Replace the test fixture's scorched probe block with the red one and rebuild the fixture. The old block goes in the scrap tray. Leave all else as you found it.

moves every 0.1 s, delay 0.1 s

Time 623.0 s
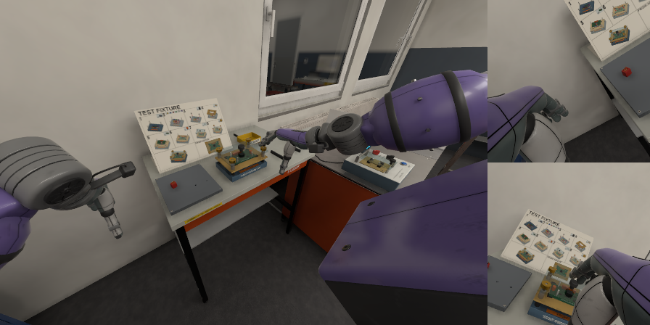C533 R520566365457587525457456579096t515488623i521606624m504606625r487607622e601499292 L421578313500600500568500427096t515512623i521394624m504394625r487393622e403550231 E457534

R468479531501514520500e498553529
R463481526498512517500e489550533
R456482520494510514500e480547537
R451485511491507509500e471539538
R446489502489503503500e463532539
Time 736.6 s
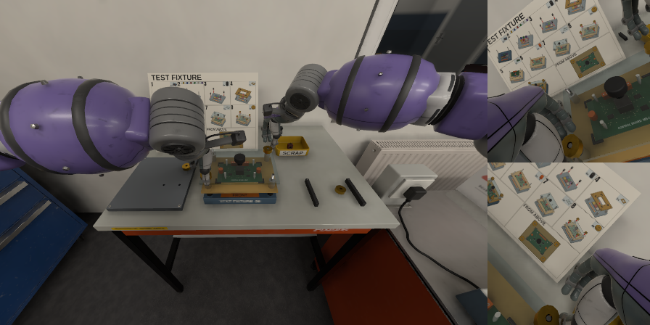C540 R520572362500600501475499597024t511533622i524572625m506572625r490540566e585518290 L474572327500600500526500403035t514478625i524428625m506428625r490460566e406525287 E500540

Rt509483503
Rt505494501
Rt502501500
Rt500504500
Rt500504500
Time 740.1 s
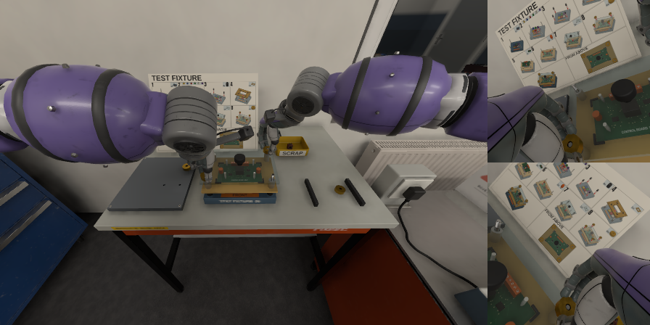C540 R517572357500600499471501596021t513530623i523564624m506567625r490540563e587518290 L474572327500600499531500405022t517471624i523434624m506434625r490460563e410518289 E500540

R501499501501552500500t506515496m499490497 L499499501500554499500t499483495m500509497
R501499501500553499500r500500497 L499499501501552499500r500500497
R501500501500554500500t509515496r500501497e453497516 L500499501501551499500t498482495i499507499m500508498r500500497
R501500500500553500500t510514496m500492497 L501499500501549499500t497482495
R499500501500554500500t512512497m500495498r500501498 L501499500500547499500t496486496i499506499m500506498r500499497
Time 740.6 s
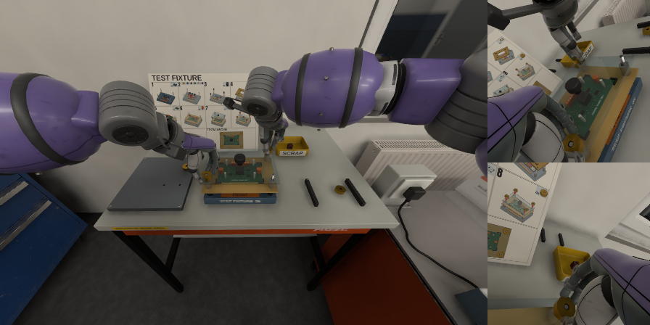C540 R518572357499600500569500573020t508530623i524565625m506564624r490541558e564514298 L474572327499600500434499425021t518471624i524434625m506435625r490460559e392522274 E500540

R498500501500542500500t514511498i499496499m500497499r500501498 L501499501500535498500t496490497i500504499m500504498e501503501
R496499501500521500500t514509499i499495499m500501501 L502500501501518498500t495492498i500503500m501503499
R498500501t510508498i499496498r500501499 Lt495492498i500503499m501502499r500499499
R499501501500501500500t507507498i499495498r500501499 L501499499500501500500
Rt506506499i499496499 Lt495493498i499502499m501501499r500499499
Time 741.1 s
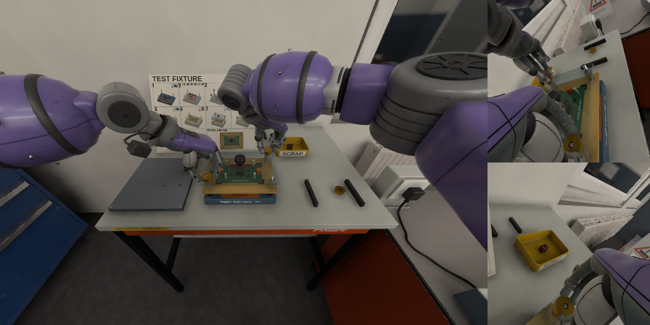C540 R518573357500600500591500542022t514529624i524566625m506565625r490542556e554517300 L474573328501600500414501449022t517472624i524434625m506436625r490458556e392524274 E500540

Rt507507499i499495499m500498499 L501500500t496494499i499501500m501501500r500499500
R499500501500498500500t507513497i499492498m500495498 L501500500500499501500t496493498m500503499r500500501
R499500501500497501500 L500500501500497501500t497491498i500502500m500504499
R500500502500496501500t503507498i499496499m500498499 L500500501500496500500t499495499i500501500m500502499r499500500
R499500502500495501500t500499500i499500500m500500501 L499500501500496500500t501500500i500499500m501500500r500500499
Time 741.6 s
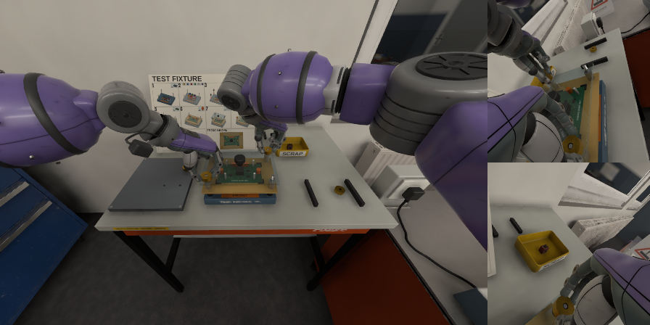C540 R517573357500600500590500544022t515529624i524566625m506565624r490543556e554517300 L474573327500600500416500446023t515473625i523435625m506434625r490458557e392524274 E500540

R499499501500496500500t500499500i500501500m500502500 L499499501t501501500m500499500
R499498501t500498500i500502500m500502500 L500498501t500502500i500498500m500498500
R499495501t500498500i500503500m500503500 L500494501500499500500t500502500i500497500m499498500
R500488500499498501500t500497500i500503500m500503500 L500488500t500503500i500497500m500497500
R509483497499493500500t500496500m500504500r500499502 L496485504500496500500t500504500i500497500m500497500r500500502
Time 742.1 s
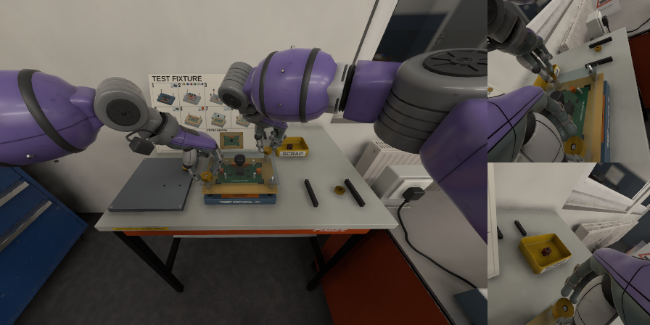C540 R517571357500600501588499547027t514526624i523569625m506568625r490543556e555516300 L474571328500600500417500444028t515475625i523432625m506431625r490458556e392523274 E500540

R523482491500487500500t501497500i500502500r500499505e536483490 L488484513500491500500m500497500r500501505
R536486486500483500500t501496500i500503500m500504500r500499505 L481486522500485500500t500503500i500497500m500497500r500501505
R544493482499482500500r500499506 L478492527500482500500r500501505e500492498
R549498481499482500500r500499505 L475497531500481500500r500501505e501494500
R549501481500483501500r500499504 L475500531500481501500r500501504
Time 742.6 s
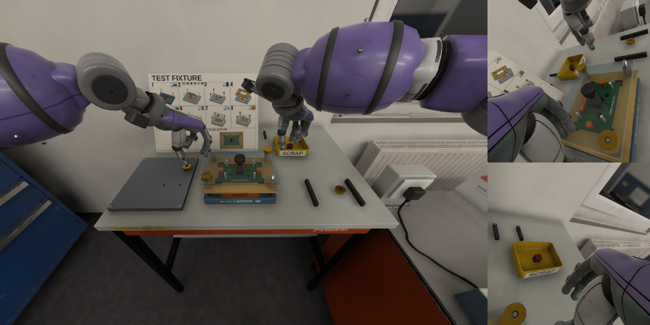C540 R534564350501600500572499569037t515521624i523573625m506573625r490541562e575510293 L466564338501600500432500426037t515479625i523428625m507427625r490459562e391519273 E500540

R548500482500483501500 L475503530500480501500r500501503
R549500481499482500500r500500501 L475507529501480501500
R549501481499482500500r500500501e548508454 L477513527501481500500r500500501
R549501481500483500500 L480521524500481500500
R544511483500483500500 L484529519500480501500e506505507
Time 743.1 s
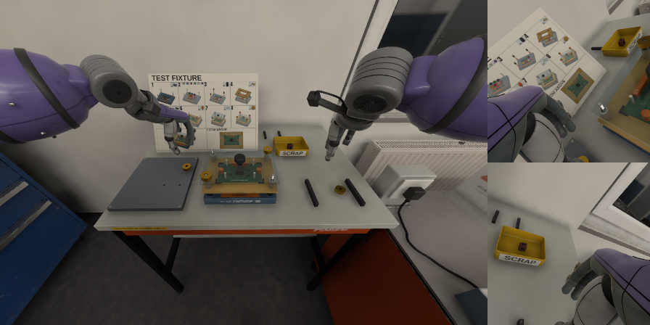C540 R560564340500600500546500589038t515520624i523573625m506573625r490540566e605513273 L453568353501600500463500407037t515480625i523428625m507427625r490460566e393520274 E500540

R534527488500482500500 L489533513501481501500
R523541492499482500500 L493532508501481500500
R512546495499482500500 L497526504500480500500
R505539498500483500500 L500515501500485500500
R503529499501483500500 L500507500501493500500
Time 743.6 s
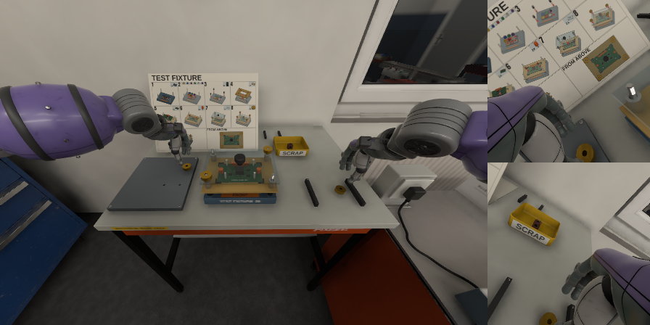C540 R574583335500600500511500599038t515520624i523573625m506573625r490540566e619525253 L448583358501600500500500400037t515480625i523428625m507427625r490460566e396525279 E500540

R501516500501486500500
R500507500
hold
hold
hold
R501508501 L501508500
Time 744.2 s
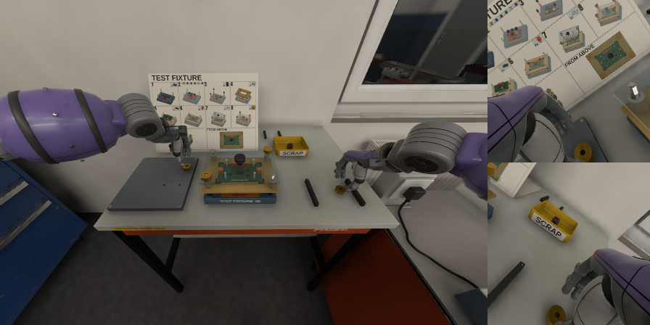C540 R574587335500600501499499600038t515520624i523573625m506573625r490540566e620527251 L448583358501600501501501400037t515480625i523428625m507427625r490460566e396525279 E500540

R502517502499500500500t500502500i500498500m500498500e499500504 L501517500499500501500t500496500i500502501m500503500
R502521502t500504500i500496500m500493500 L501522500t500494500i500504501m500505500
R501519501i500496500m500496500 L501520500t500494500i500505500m500505500
R501513499t500504500i500496500m500496500 L501512500t500494500i500507500m500505500
Ri500496500m500496500 L500504500t500497499i500503499m500501499
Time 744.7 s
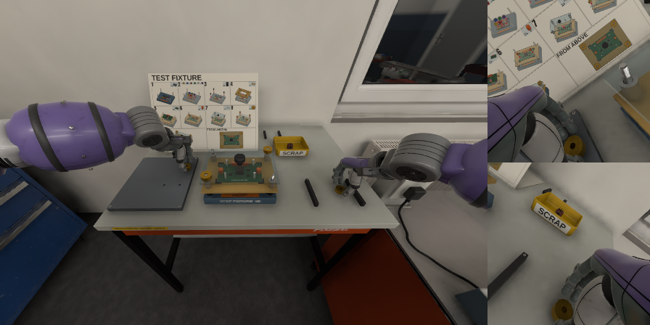C540 R575595336500600499499501600031t515524624i523570625m506568625r490540566e619528253 L449591358500600499501499400028t515475625i523431626m507431625r490460566e397528280 E500540

R500500500t500503500i500496500 Lt500491498i500505499m500504499r500500498
Rt500503500i500497500 L500500500t501485496i499507498m499506498r500500497
Rt500499500i501500500m500501500 L500499500t501484496i499508498m499508498
R500497500t501506499i500498499m500498499r500500499 L500497500t501484495i499509497m500508497r500500497
R500491500t501513497i499494498m500494498r500500497 L500491500i499510497r500500497
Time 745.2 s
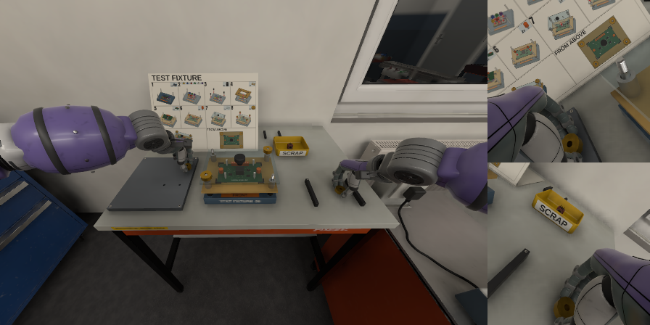C540 R575596336500600500499500600026t515525624i524566625m506566625r490540566e619528253 L449592358500600500501500400022t515471624i524434625m506434625r490460563e397529280 E500540

R499483500t502518495i499492498m500491497 L501483500500501500500e499491499
R497471500500501500500r500500497 L504472500500503500500r500500497e500484499
R494461499500502500500t501516495i499492498m500491497r500500497 L508463500500503500500t502482495m499508498
R485455498500502500500 L517458499500503500500r500499497
R477458497500502500500r500500497 L526463498500503500500m499508497
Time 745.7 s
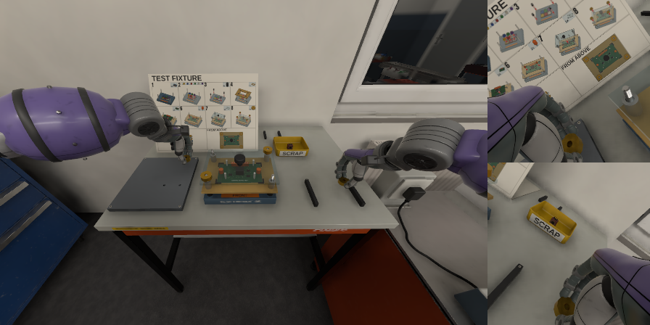C540 R573584336500600500500500600021t516529624i524564625m506565625r490540562e620525252 L451581358500600500498500400022t515471624i524435625m506434625r490460559e397524280 E500540

R466464496500502500500 L535470498500503500500t502483495m500508497r500499498
R458474495r500501497e486482524 L538481498500503500500t502485496m500507497r500499499e520488513
R453486494500501500500e482483529 L530491498t502486496i499508498r500499499e518491510
R449493493500502500500e478486533 L520495498500502500500m500506498r500499499e512495506
R448498493r500501498e473487535 L510499499t501486496r500499499
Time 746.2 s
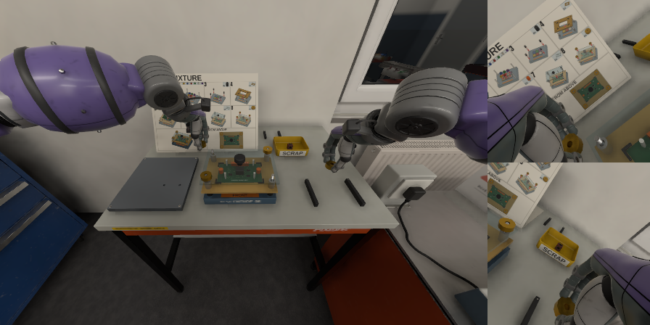C540 R554568333500600500504500600021t516528624i524564625m507565625r490541558e614517262 L467568357500600500493500400022t515471624i524435625m506435625r490458557e405517285 E500540

R448500493500502500500e470487535 Lt501487496m500505498
R451500493500502500500e468488533 Lt501487497
R456500494 Lt501488497i498507498
R466500495500501500500
R479500497500502500500
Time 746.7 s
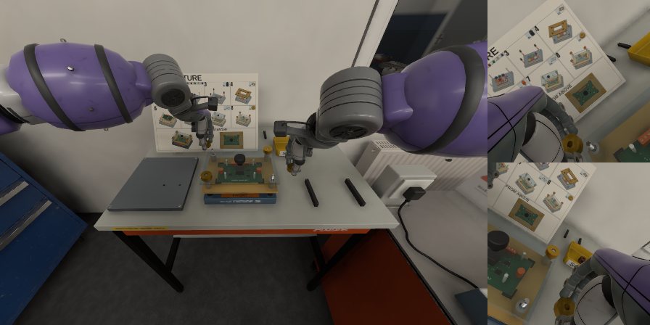C540 R528567329500600500507500600021t516528624i524564625m507565625r490542556e598511280 L470567357500600500492500400022t516472624i524435625m506435625r490457556e407516286 E500540

R490499499 Lt501486496i499508498
R497500499 L500499500
hold
R500500500
hold
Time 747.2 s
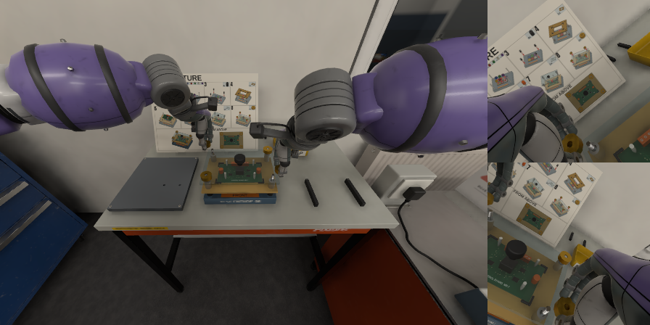C540 R522567328500600500509500600021t516528624i524564625m507565625r490542556e593510283 L469567357500600500492500400022t515472624i523435625m506434625r490457556e407516286 E500540

hold
hold
R500500501
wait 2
Rt500515496m499490497r500501500
hold
R496500499500498500500 L505500499500498500500
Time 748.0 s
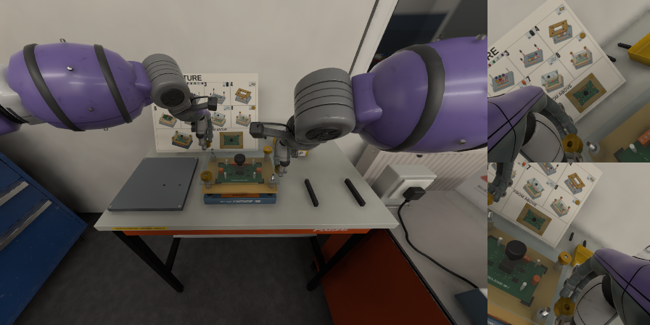C540 R522568329500600500509500600021t515528624i524564625m506565625r490542556e593510283 L469567357500600500492500400022t515472624i523435625m506434625r490457556e407516286 E500540

R488500498500493500500 L513501498500493500500
R486501497500489500500 L515502498500489500500
R493501499500488501500t500514496i499494498m500492496 L508502499500488500500
R498502500500487501500i499495499 L502502500500488500500
R501502500500488500500t500513497m500493497e510501493 L500502500500488500500
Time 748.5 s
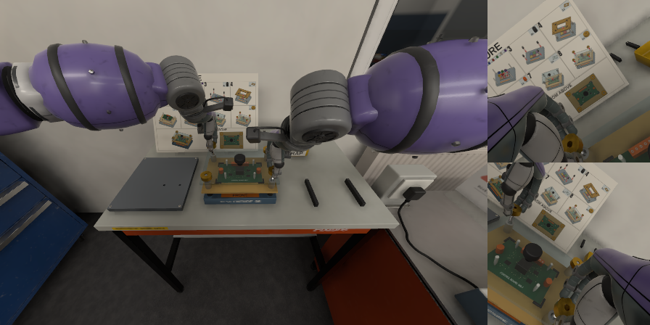C540 R518568328500600500495500600021t515528624i524564625m506564625r490543556e593511284 L474568356500600500505500400022t515472624i523435625m506434625r490457556e412516289 E500540

R500502500500488500500t500514496m500492497 L501503500500488500500
R500502500500488500500i499494498 L500502500500488500500
R500503500500488500500 L500502500500488500500
R501502500500488500500 L500502500500488500500
R501502500500488500500 L500503500500488501500e510497504
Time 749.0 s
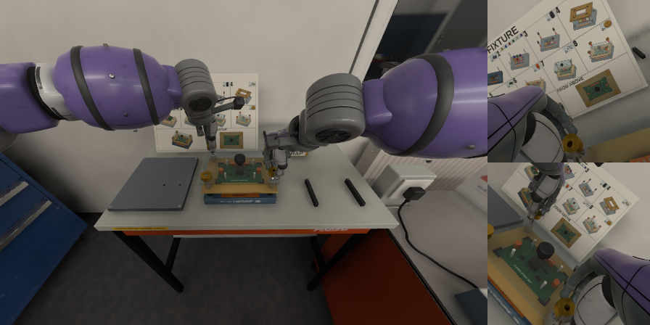C540 R518569328500600500473500596021t515528624i524564625m506565625r490543556e597513281 L474569356500600500527500404022t515472624i523435625m506434625r490457556e416516292 E500540

R501503500500488500500 L501503500500488501500
R501503500500491501500 L500502500500491500500
R500501500 L500501499500496500500
hold
hold
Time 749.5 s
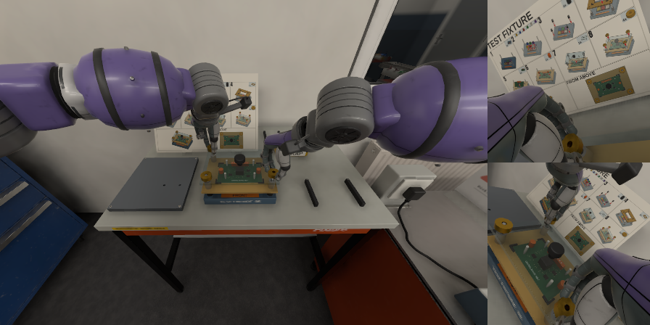C540 R518571328499600500456500590022t515528624i524564625m506565625r490543556e600515279 L474571356500600500544500410022t515472624i523435625m506434625r490457556e420516293 E500540

hold
R500502500 L500502500
R500504500t500511497i500495499m500494498 L500504500t501490498i499506499m500504499
R500504500500503499500t500504499i500498499m500498499 L500504500500502500500t500497499i500502499m500502499
R501501500500506499500t500499500i500501500m500501500 L500501500500505500500t500501500i500499500m500499500
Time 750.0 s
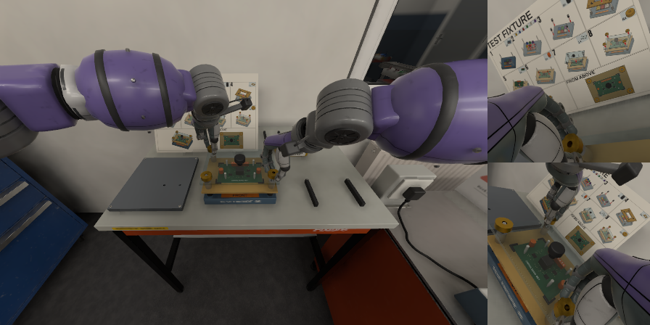C540 R518571328499600500457500590022t515528624i524564625m506565625r490543556e600516279 L474571356500600500543500410022t516472624i523434625m506434625r490457556e420516294 E500540

R501501500500508500500t500499500i499502500 L500501500500508500500t500501500
R500502501500509500500t500498500i499502500m500502500 L500501501500509500500t500502500i500498500m500498500
R500502500500509500500t500498500i500502500m500502500e494495504 L500501501500510500500t500502500i500498500m500497500
R498502501500508500500t500496500i500504500m500504500 L498501502500509500500t500505500i500496500m500495500r500501502
R488501507500505500500t500497500i500504500 L488501507500505500500r500501505
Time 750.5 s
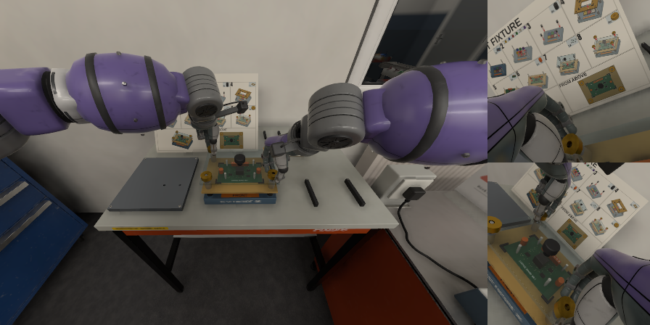C540 R518572328500600500471500596028t515525624i524567625m506568625r490543556e597514281 L474572357500600500529500404028t516475624i524431625m506431625r490457556e416517292 E500540

R479501515m500503500r500499503 L480501515500502499500t499503500r500501505
R483500524r500498504 L482501524r500501505e499500499
R494500530500500500500t502506499 L493501530t499494499r500501505
R512500525t499509499 L512500525t502492499r500501505
R525501513t497507499 L525499512t504493500
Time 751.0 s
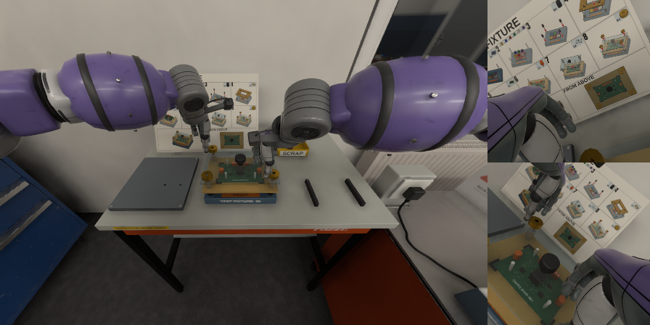C540 R512572337500600500474500597038t518518624i524570625m506571625r490541559e590515287 L468572365500600500526500403039t512483624i524429626m506428625r490459563e417518292 E500540

R525500493e520500485 L526499492
R517500478t499499500r500500502e520499484 L517500478t501500500
R501499473t500497501e511498491 L501500473t500502500
R488500475r500500502e498498501 L488501476t498506501
R477500489t503494501e485496511 L478500490t496507501
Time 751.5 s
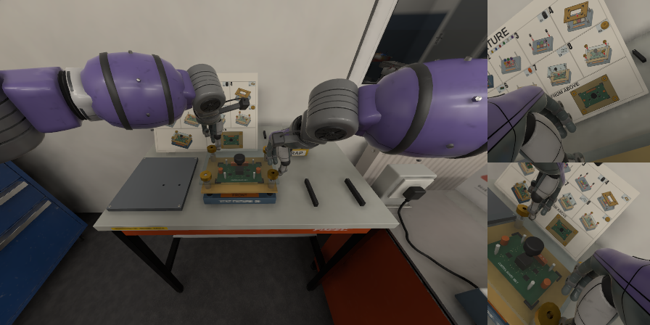C540 R520572332500600500474500597031t511525624i524571625m506571625r490541561e597515281 L476572360501600500526500403030t520474624i524429626m506428625r490460566e417517292 E500540

R473500505t506497501 L473501506t494505500
R481500521t507501500 L480500522t494500500
R494500530t505506500 L493501530t495495499
R511501526t501509499 L511500525t499492499
R524501513t498506499 L524500512t502493499e524498511
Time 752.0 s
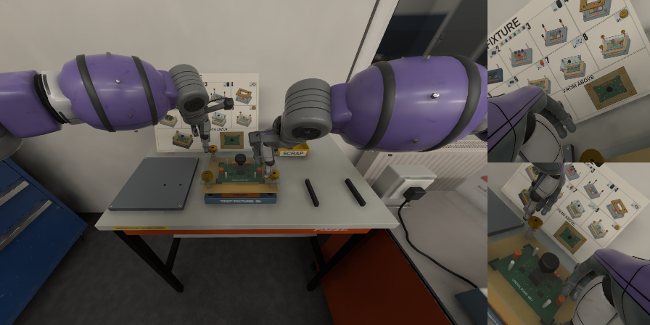C540 R513572338500600500474500597037t519519625i524571625m506571625r490541562e591515287 L468572367501600500526500403038t511482624i524429626m506428625r490460566e419519293 E500540

R525500493t496503500 L526500493t504497500e515495506
R518500478 L519500478t506500501
R502501472t496496501 L504501472t505505502
R488501474t499492501e497496501 L489501474t502509502
R477500489t502492501e484495511 L478501489t498510501
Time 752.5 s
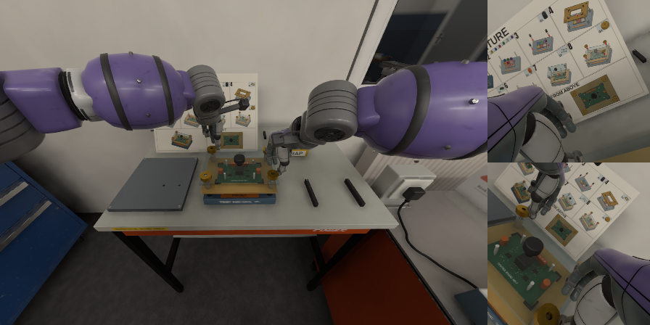C540 R520573333500600500474500597028t512528623i524571625m506571625r490541562e597516281 L476572361500600500526500403027t518471623i524429626m506428625r490460566e420517294 E500540

R473500505t506495501e478496516 L473501506t494507501
R481500521t507500500e481499514 L480501521t493502500
R493500529t506506500e488501509 L493501530t494496499
R511500525t502510499e500501500 L511501525t498491499
R524501513t498509499 L524500512t502491499
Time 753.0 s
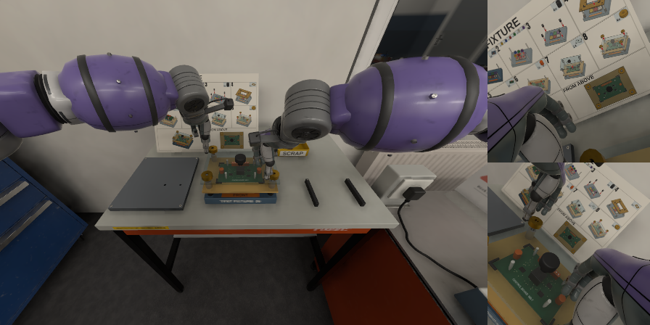C540 R512573337500600500474500597042t519514625i524571625m506571625r490541562e590515287 L468573365500600500526500403043t511486625i524429626m506428625r490460566e417518292 E500540

R526501494t495506499 L526500493t505493500
R518501478t493501500 L520500478t506499501
R503501472t494496501 L505501471t506504501e489495494
R488501475t498492501 L489501474t502509502e482494491
R477501489t501491501 L477501489t499509501
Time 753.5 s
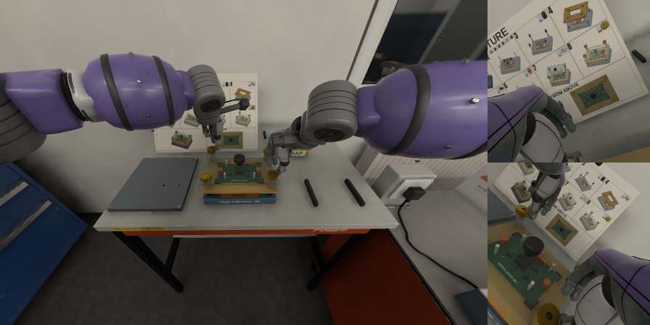C540 R520573332500600500474500597028t510528623i524571625m506571625r490541562e596515282 L476573360500600500526500403029t520472624i524429626m506428625r490460566e417517292 E500540

R473500505t506493501 L473501506t495507501
R480500521t508499501 L480502521t493502500
R492501529t507507500e485499510 L492502530t494495499
R510501525t503511500 L510501525t498490499
R524500514t498511499 L524500513t503490499
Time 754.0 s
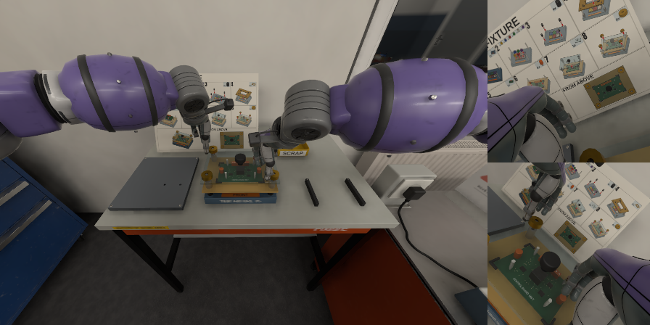C540 R512573337500600499474501597043t519513625i524571625m506571625r490541562e590515287 L468573365500600500526500403044t511487625i524429626m506428625r490460566e417518292 E500540

R526500494t495506499 L526499493t505493500
R519501478t494502500 L520500477t506498501
R503500470t496498500 L505500469t505504501e489494494
R491499471t499493501 L492500470t501508502e482494491
R489499481t502492501 L489500482t497509501e486497493
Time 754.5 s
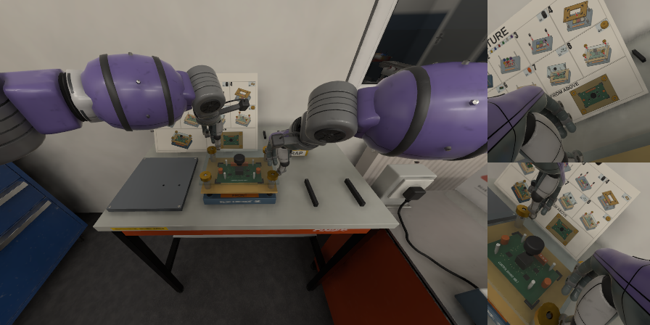C540 R520573333500600500474500597026t512530623i524571625m506571625r490541562e597516281 L476573361500600500526500403027t519471623i524429626m506428625r490460566e420517293 E500540

Rt504494501 Lt496506501
Rt502497501i500501500r500499502 Lt498502500
Rt501499500r500499503
R498500501t501501500
R487500507r500500502e488496509 L499500501
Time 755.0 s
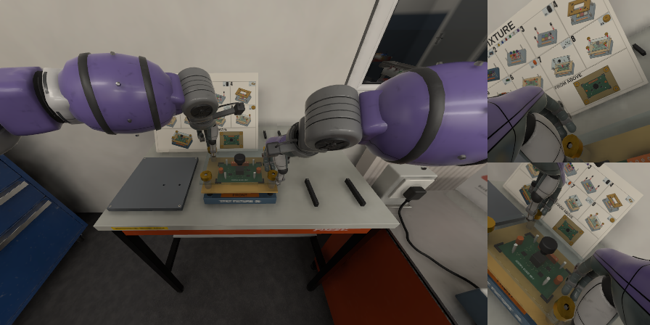C540 R518572328500600500474500597036t515521624i524571625m506571625r490540564e597515281 L474572356500600500526500403036t515479625i524429626m506428625r490460566e416516292 E500540

R479501515m500501500e478497516 L497501504
R483501524e481498514 L488502508
R495501529 L480502513
R512500523t498507499 L483501522t499497500
R524500513 L495500528t500493499
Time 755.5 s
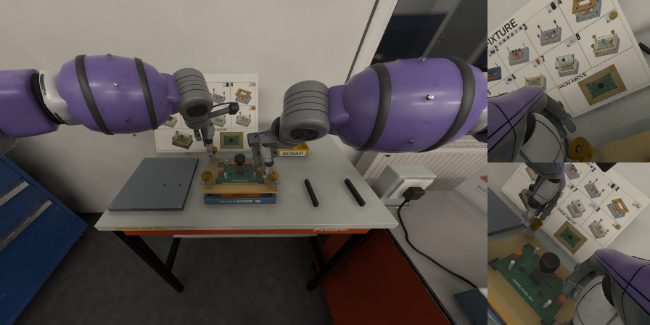C540 R512573337500600500474500597038t518518625i524571625m506572625r490540566e589515287 L470573360500600500526500403040t515484625i524429626m506428625r490460566e415517291 E500540

R526501495t495502500 L512499524t502492499
R518501479 L525499511t504493499
R503500472t499497501 L524500492
R489500475t501493501e498495500 L516500478t501501500e500494501
R478500489t503493501 L501500474
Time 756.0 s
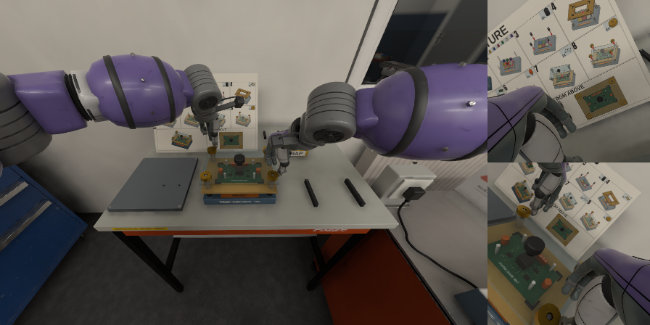C540 R520573332500600500474500597031t510526624i524571625m506572625r490540566e596516282 L476573365500600500526500403030t516474623i524429626m506428625r490460566e421518294 E500540

R474500505t507496501 L490501476t498506501
R481499520t508501501 L489500484t496507501
R493500529t507507500 L494499492t494505501
R510500525t502511499 L500499497t498501500
R524500513t498510499e512499491 Lt500499500
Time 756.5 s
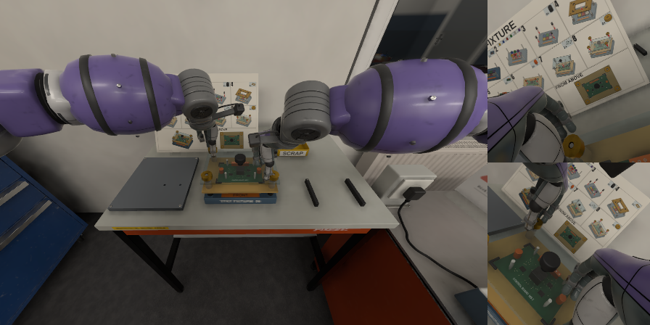C540 R512573337500600500474500597042t519515625i524571625m506572625r490540566e590515287 L474573357501600500526500403036t515480624i524429626m506428625r490460566e416517292 E500540

R525500494t496505499e520499485
R518500478t495500500e520500484
R503500471t497496500
R491500471t499491502
R489499481t503489502
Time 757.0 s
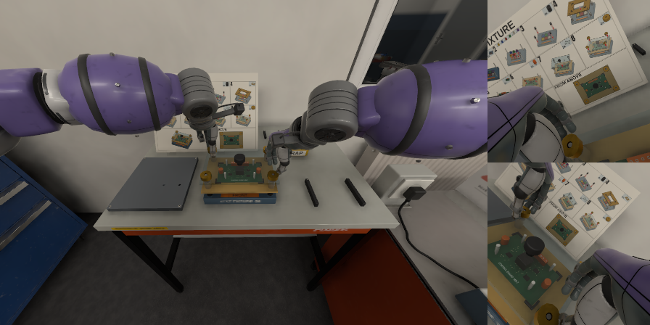C540 R521573333500600500474500597026t512531623i524572625m506572625r490540566e597515281 L474572356500600500526500403035t515479624i524429626m506428625r490460566e416517291 E500540

R493499492t506493502
Rt502498500
Rt500501500
L500500500500504500500
Rt500501500 L500500500500523500500e485500492
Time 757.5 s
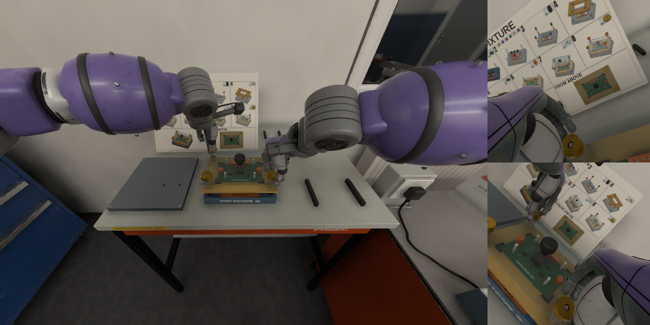C540 R518572328500600500474500597036t515521625i524572625m506572625r490540566e597515282 L474572356500600500525500403035t515479624i524429626m506428625r490460566e415517291 E500540

L500500500500538500500
L499500500500523500500
R500501500500497500500 L500500500500496500500
R501500500500479500500 L502499500500472500500
R501500500499460500500t500503500i500499501m500498500e516503486 L501499500500458500500e530492514
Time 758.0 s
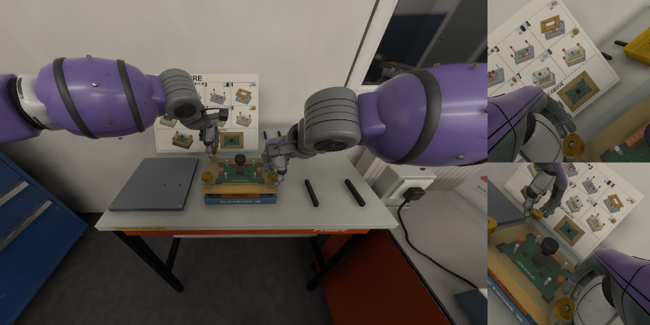C540 R518573328500600500472500596035t515522625i524572625m506572625r490540566e597515282 L474573357500600500497500400035t515479624i524429626m506428625r490460566e411518289 E500540

R501499500500455500500t500506500i500497501m500495500 L500500500500455500500
R500498501501457501500i500496500 L500500500500457501500
R500498501500464501500t500504500i500495500m500495500e501506500 L500500500500456501500t500495500i500505500m500504500
R500499501500480501500t500505499i500496499m500498499 L500500500500452501500m500505500
R500500501500501501500t500511497i500495499m500496499r500500498 L501500500500457501500t500495500i500505500m500505500e540503510
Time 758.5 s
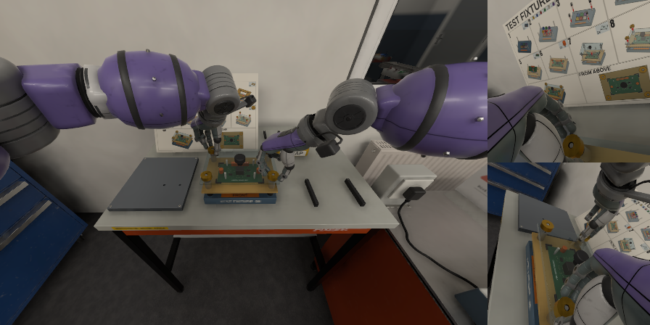C540 R518572328500600500414500550026t516526625i524567626m506566625r490540566e602518278 L474572357501600500575500434031t515476624i524431626m506430625r490460566e433517298 E500540

R500500501500521500500t500514496i499495498m500496498r500500497 L501500499500476501500t500498500i500502500m500501500
R500500500500536500500 L500500500500499501500t501493498i500504499m500503499r500500499
R499500500500544500500i499495498m500495498r500500497e493497506 L499500500500525500500t501487497i499507498m500506498r500500497
R500500501500548500500t504513497i499495499m499494498r500500497 L499500500500544500500t501489497i499506498
R500500501500551500500t505514496i499494499m499492497 L499500500500551500500t499491498m500504499r500500497
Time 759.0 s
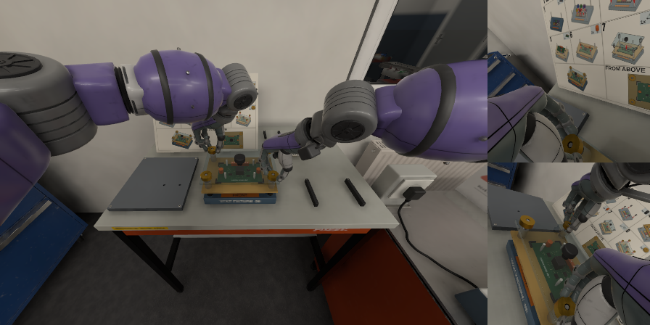C540 R518572328500600499443501582022t513529624i524565624m507567625r490540563e601515278 L474572356500600500584500445022t516472624i524435625m506433625r490459565e435516298 E500540

R500499501500553500500t507514496r500500497 L499500500500553500500t499490497r500500497e454499483
R499499501500553500500i498492498m500495499 L499500500500553499500t499488497i499505499m500504499
R498500501500552499500t509512497m500497499r500501497e454485525 L499500500499552499500t499487496m500505498r500500497
R497500500500553499500t511510498i499495499m500498500 L499500500500551499500t499486497i499507499m500507498
R497499500500547499500t512508499i499496499m500499500e456489517 L499500501500549499500t499488497m500506498r500499497
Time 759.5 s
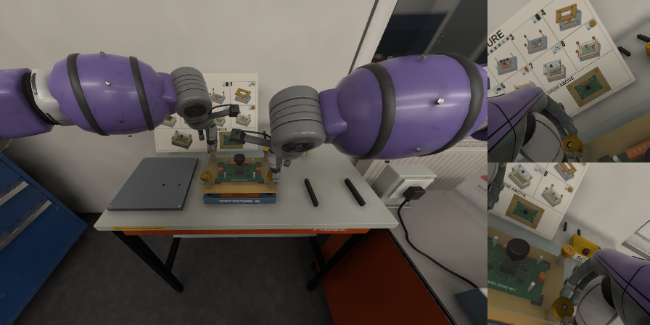C540 R519572328500600500543500590019t508530623i524565625m506563624r490541558e579511292 L474572356499600499495499400021t516471624i523435625m506434625r490459560e409518288 E500540

R496499501500528500500t511505500i499497500m500502501r500501499 L499500501500547499500t499489497i500506498
Rt511502501i499498500m500503501 L499500501501539499500t499492498i500504499m500504499r500499498
Rt510502501i500498500m500501501r500501501 L500500501501522499500t498494498i500502499m500503499r500499498e496506498
Rt510502501r500500503e496496500 Lt498496499i500501500m500502500r500499499
Rr500499504 L500500502500501499500t498497499i499500500m500501500r500500501
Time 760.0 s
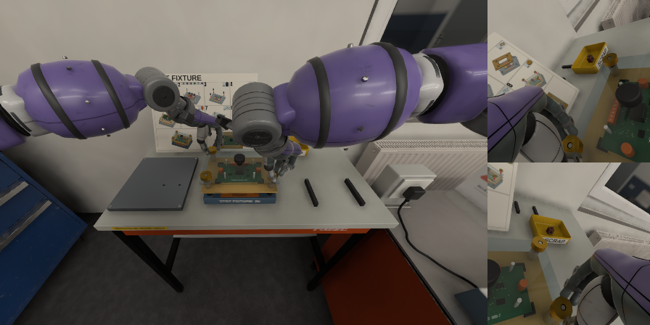C540 R518571328500600500571500571020t507529624i523565626m506564625r490542557e572508294 L474571356500600500437500423022t516472624i524436625m506434625r490458556e405521286 E500540

Rt505504499i500498499 Lr500500503
Rt504504499i500499500r500499503 L499500501t498497499r500501503
R499501501499494500500t502503500m501500500r500500501 L499500501500494500500t499498500i501500500r500500501
R499501501499474500500t500501500i500499500m501500500r500500499 L499501501499478500500t500499500i501500500m500501500r500500499
R499501501499456501500t500499500i500501500m500501500 L499501500499464501500t500501500i500499500m500499500r500500498
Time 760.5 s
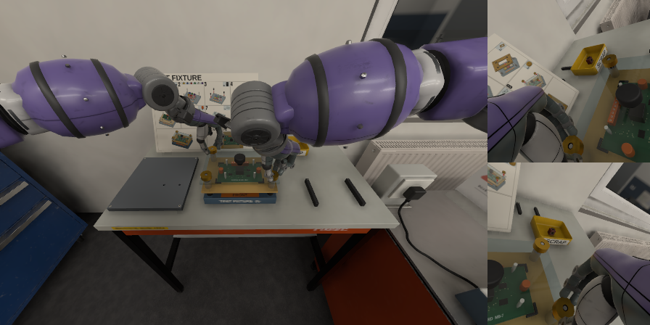C540 R518572328500600500569499573022t511527624i524565626m506564625r490541562e572508294 L474572356501600500439501421024t515473624i523435625m506434625r490458559e405521286 E500540

R500502500499448501500i500502500m499501500e546503478 L500500500500455501500i499499500m500498500r500500498
R500501499500454500500i500501500 L500500500500452500500t500502500i499498500m500498500
R500500499501472500500 L500500501500449500500t500503500i500498500m500497500
R500500500500490501500m500499500 L501501500500448501500t500505500i500495500m500496500r500500502e539493519
R500501500 L501500500500447501500t500503500r500501505
